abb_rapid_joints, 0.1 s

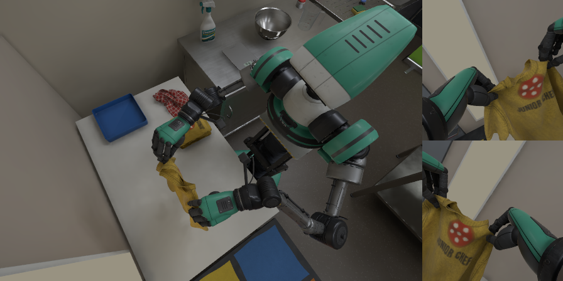R joints 56 18 -23 109 25 -74 24, 593 -73 1300, 58 25 -77, 75 20 63, 0, tips 15 36 124, 21 50 126, 8 50 127, -13 47 122, -28 49 110. L joints 67 38 -39 109 41 -67 48, 589 91 1286, 46 -36 -81, -85 6 -52, 0, tips 14 -41 125, 21 -52 126, 2 -47 125, -13 -47 122, -28 -49 110. Torso joints 346. Base. Camera 621 179 1916, -27 -34 -90, -84 54 5
T_ROB_R: MoveAbsJ [56.0,18.5,-23.2,109.4,24.7,-74.0,23.5], vmax, fine, tool0;
T_ROB_R: g_MoveTo 0.0;
T_ROB_R: Set_thumb [15.3,35.7,124.4];
T_ROB_R: Set_index [21.1,50.0,125.6];
T_ROB_R: Set_middle [8.2,49.6,126.5];
T_ROB_R: Set_ring [-12.5,47.4,122.1];
T_ROB_R: Set_little [-27.7,48.9,109.6];
T_ROB_L: MoveAbsJ [66.9,38.2,-38.9,108.5,41.1,-67.4,48.2], vmax, fine, tool0;
T_ROB_L: g_MoveTo 0.0;
T_ROB_L: Set_thumb [14.2,-40.9,124.7];
T_ROB_L: Set_index [21.0,-51.7,126.1];
T_ROB_L: Set_middle [2.2,-46.9,125.4];
T_ROB_L: Set_ring [-12.7,-47.1,121.8];
T_ROB_L: Set_little [-27.8,-49.2,109.5];
Set_torso [345.6];
Set_base [0.0,0.0,0.0];

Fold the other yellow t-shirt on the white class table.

T_ROB_R: MoveAbsJ [56.9,17.1,-25.4,109.1,18.6,-76.5,27.2], vmax, fine, tool0;
T_ROB_R: g_MoveTo 0.5;
T_ROB_R: Set_thumb [19.3,68.5,109.3];
T_ROB_R: Set_index [18.9,29.4,115.4];
T_ROB_R: Set_middle [5.2,38.4,120.0];
T_ROB_R: Set_ring [-12.5,47.8,122.0];
T_ROB_L: MoveAbsJ [67.5,38.6,-40.3,109.7,35.8,-68.5,48.9], vmax, fine, tool0;
T_ROB_L: g_MoveTo 0.2;
T_ROB_L: Set_thumb [19.5,-74.2,107.9];
T_ROB_L: Set_index [19.1,-30.1,116.0];
T_ROB_L: Set_middle [5.5,-37.3,120.0];
T_ROB_L: Set_little [-27.8,-49.1,109.5];
